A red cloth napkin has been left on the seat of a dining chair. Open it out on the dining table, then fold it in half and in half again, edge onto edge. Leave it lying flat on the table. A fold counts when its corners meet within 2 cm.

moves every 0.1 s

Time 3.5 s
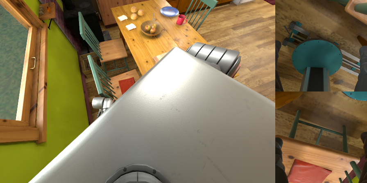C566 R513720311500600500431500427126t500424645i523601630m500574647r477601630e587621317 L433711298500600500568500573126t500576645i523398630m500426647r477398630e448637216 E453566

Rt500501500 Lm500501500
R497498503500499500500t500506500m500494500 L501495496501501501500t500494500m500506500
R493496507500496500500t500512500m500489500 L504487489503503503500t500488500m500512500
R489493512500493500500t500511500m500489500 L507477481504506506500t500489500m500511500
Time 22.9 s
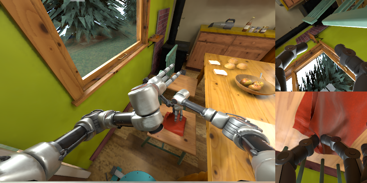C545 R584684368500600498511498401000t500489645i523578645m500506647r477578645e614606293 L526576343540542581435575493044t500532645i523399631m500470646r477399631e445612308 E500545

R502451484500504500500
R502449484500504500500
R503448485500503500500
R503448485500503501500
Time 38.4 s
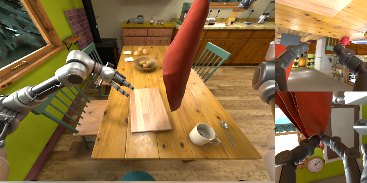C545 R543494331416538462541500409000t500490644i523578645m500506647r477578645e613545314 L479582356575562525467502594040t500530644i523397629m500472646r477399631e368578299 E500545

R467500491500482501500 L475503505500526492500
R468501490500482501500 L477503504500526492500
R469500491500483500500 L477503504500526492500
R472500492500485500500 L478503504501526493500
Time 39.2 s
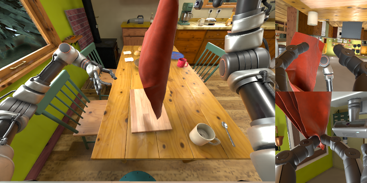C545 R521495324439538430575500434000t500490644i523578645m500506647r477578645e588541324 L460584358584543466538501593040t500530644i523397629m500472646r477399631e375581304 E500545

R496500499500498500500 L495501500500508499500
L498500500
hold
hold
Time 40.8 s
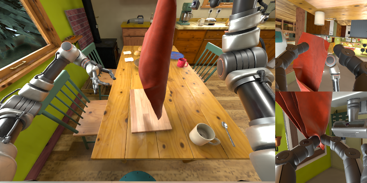C545 R520495324440538429576500435000t500490644i523578645m500506647r477578645e587541325 L459584359581542460544500590040t500530644i523397629m500472646r477399631e377581306 E500545

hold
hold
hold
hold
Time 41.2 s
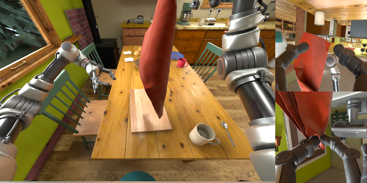C545 R520495324440538429576500435000t500490644i523578645m500506647r477578645e587541325 L458584359581542460544500590040t500530644i523397629m500472646r477399631e377581306 E500545

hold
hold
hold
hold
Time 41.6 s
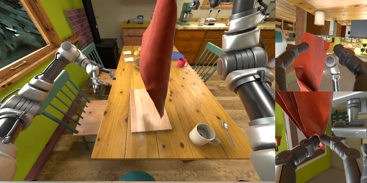C545 R520495324440538429576500435000t500490644i523578645m500506647r477578645e587541325 L458584359581542460544500590040t500530644i523397629m500472646r477399631e377581306 E500545

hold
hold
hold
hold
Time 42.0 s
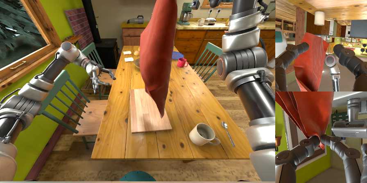C545 R520495324440538429576500435000t500490644i523578645m500506647r477578645e587541325 L458584359581542460544500590040t500530644i523397629m500472646r477399631e377581306 E500545

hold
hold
L509503499501502500500
L519507497501505500500
L530511496500508500500
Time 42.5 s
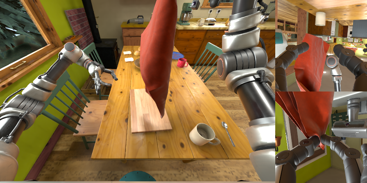C545 R520495324440538429576500435000t500490644i523578645m500506647r477578645e587541325 L462586358580543458547499588040t500530644i523397629m500472646r477399631e380582308 E500545

R501500500 L538513496499510500500e528504517
L544515495500511500500e534504519
L546515494501511500500e538506518
L546516494500511500500e541504518
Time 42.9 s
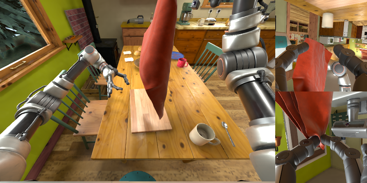C545 R520495324440538429576500435000t500490644i523578645m500506647r477578645e587541325 L480592355572542445561499579040t500530644i523397629m500472646r477399631e395585316 E500545

L546516495500511500500
L541514495500510501500
L534511495501508501500
L523508497501506500500
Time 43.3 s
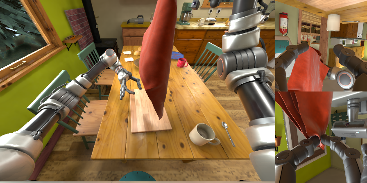C545 R520495324440538429576500435000t500490644i523578645m500506647r477578645e586541325 L498598353562543434572500569040t500530644i523397629m500472646r477399631e413585321 E500545

L514504498
L506502499500501500500
hold
hold
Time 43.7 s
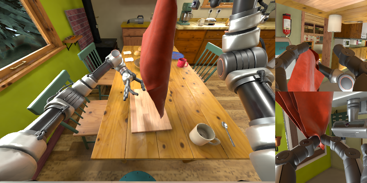C545 R520495324440538429576500435000t500490644i523578645m500506647r477578645e587541325 L502600352560542432575500566040t500530644i523397629m500472646r477399631e417586322 E500545

hold
hold
L499500501
hold
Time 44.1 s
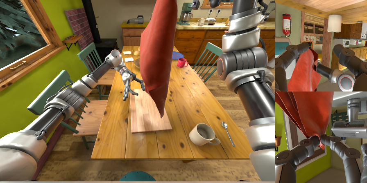C545 R520495324440538429576500435000t500490644i523578645m500506647r477578645e587541325 L502600352560543433575500567040t500530644i523397629m500472646r477399631e417586322 E500545

hold
hold
L503491495
L506482491e495494501
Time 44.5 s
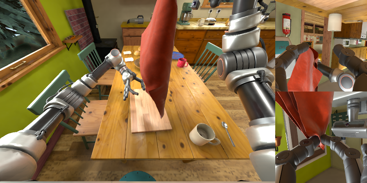C545 R520495324440538429576500435000t500490644i523578645m500506647r477578645e587541325 L502597351560543433575500567040t500530644i523397629m500472646r477399631e417585322 E500545

L508478489e496492502
L510476487e498493502
L510475487e498493502
L509476488
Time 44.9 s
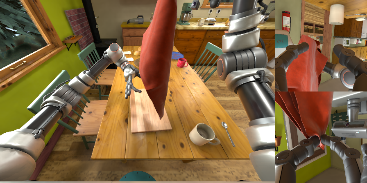C545 R520495324440538429576500435000t500490644i523578645m500506647r477578645e587541325 L506586346560543433575500567040t500530644i523397629m500472646r477399631e415582323 E500545

L508480490
L506484492t500498500m500502500r500498498
L503491495t500493500m500508500
L499497497t500489500m500511500
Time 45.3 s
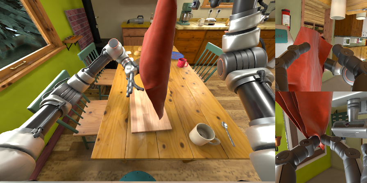C545 R520495324440538429576500435000t500490644i523578645m500506647r477578645e587541325 L508581343560543433575500567036t500528644i523397629m500474646r477399631e415580324 E500545

Lt500489500m500511500
L498500499t500498500m500504499r500498498
L498500499t500490497i500504503m500516494r500500499
L497501498t500497500i500500501m500503500r500498498
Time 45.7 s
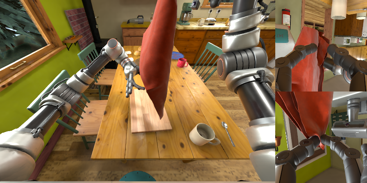C545 R520495324440538429576500435000t500490644i523578645m500506647r477578645e587541325 L508581342560543433575500567010t500517644i523399630m500489644r477401633e414581324 E500545

Lt500497501m500500502
L498500499t500497500i500499499m500502500
L498500500t500487495i500504504m500519491r500499499
L498500501t500499500i500499500m500502500r500496497
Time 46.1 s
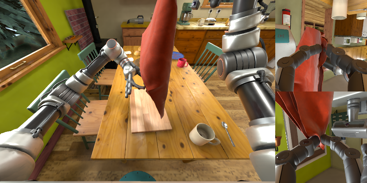C545 R520495324440538429576500435000t500490644i523578645m500506647r477578645e587541325 L507581342560543433575500567000t500512643i523399631m500495643r477402633e413581323 E500545

L498500501t500503502m500492504
L499500501t500504502m500489504
Li500498498m500494502
hold
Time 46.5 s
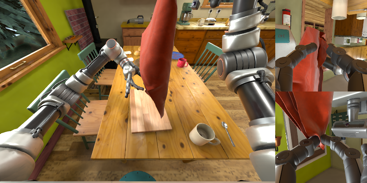C545 R520495324440538429576500435000t500490644i523578645m500506647r477578645e587541325 L506581342560543433575500567012t500515645i523399631m500486647r477398629e413581323 E500545

hold
hold
hold
hold
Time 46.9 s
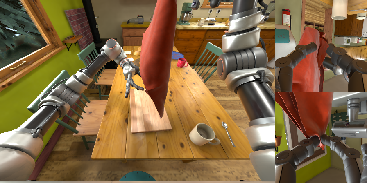C545 R520495324440538429576500435000t500490644i523578645m500506647r477578645e587541325 L506581342560543433575500567012t500516645i523399631m500486647r477397629e413581323 E500545

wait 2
L501500501t500504500m500496500
L501500502t500510500m500490500
L501501503t500513500m500487500
L501501503
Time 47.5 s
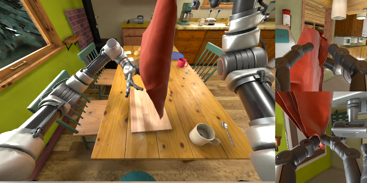C545 R520495324440538429576500435000t500490644i523578645m500506647r477578645e587541325 L507581343560543433575500567028t500523645i523399631m500478647r477397629e414581323 E500545

L501501502
L501501502
L502501502
L502500502
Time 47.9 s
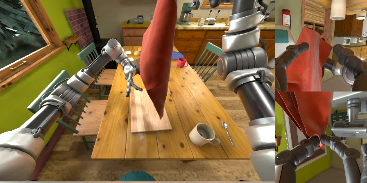C545 R520495324440538429576500435000t500490644i523578645m500506647r477578645e587541325 L507582344560542433575500567039t500529645i523399631m500472647r477397629e415581324 E500545

hold
hold
hold
L503500501
L506500502
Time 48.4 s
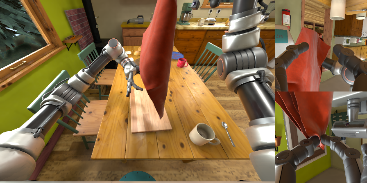C545 R520495324440538429576500435000t500490644i523578645m500506647r477578645e587541325 L508582344560542433575500567039t500529645i523399631m500472647r477397629e416580324 E500545

L509500498
L509500495
L508500493
L506500492
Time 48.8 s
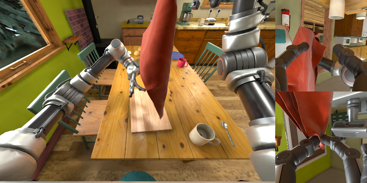C545 R520495324440538429576500435000t500490644i523578645m500506647r477578645e587541325 L512581343560543433575500567039t500529645i523399631m500472647r477397629e418581324 E500545

L502500492e495500499
L498500493
L493500494
L491500494t500497500i500498498m500504500
